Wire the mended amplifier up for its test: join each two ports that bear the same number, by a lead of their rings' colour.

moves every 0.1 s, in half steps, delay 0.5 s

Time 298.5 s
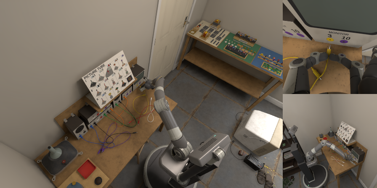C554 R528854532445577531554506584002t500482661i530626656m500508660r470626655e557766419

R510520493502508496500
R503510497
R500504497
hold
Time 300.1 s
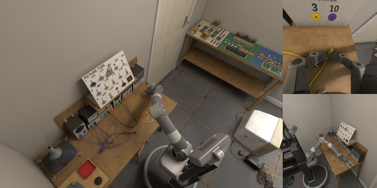C554 R541863527467578553576488564008t500479661i530626656m500511660r470626655e548761405

R500500500t500503501
R500502500
hold
hold
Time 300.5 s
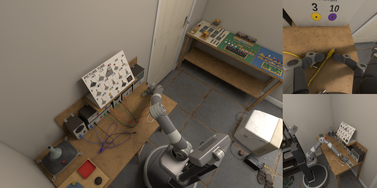C554 R541863527467578553575488565025t500472657i530625656m500521660r470625656e548761405

Rt500501500
hold
Rt500501500
hold
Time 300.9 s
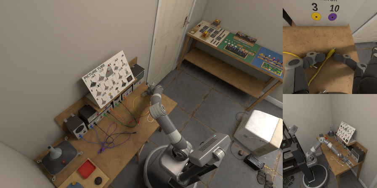C554 R541863527467578553575488565023t500475658i530625657m500521660r470625657e548762405

hold
R500504500
R500506500
R501506501
R501506501
hold
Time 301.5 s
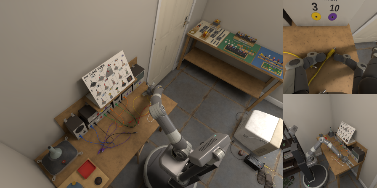C554 R541863527467578553575488565022t500476658i530625657m500521660r470625657e548762405

hold
R500502500500502500500
R500500500500504500500
R500500500501514499500t500499501
